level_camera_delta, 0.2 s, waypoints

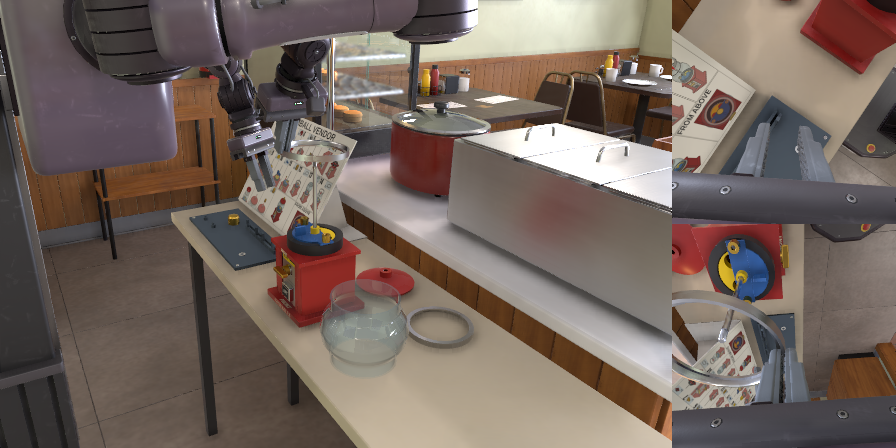R -92 274 1009, -21 91 36, -86 0 -51, 2. L -158 434 1255, 30 94 -18, -50 0 -86, 27. Base. Camera 618, 1 39 92, 100 -1 0

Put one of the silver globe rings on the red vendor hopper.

R499552501500499500498 L501500500 B500500500
